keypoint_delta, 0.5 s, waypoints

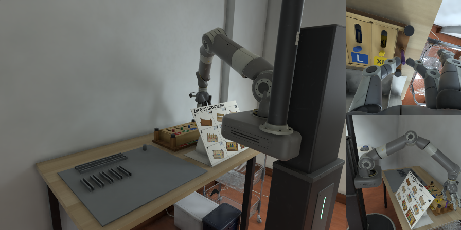R 207 360 1460, 3 100 6, 59 -6 80, 13, tips 0 -19 176, 30 95 176, 0 18 178, -30 95 176. Base. Camera 493, 0 24 97, 100 -2 0

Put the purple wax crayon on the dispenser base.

R500500500472503462528497538t500476500i500528483m500523500r500527483 B500500500
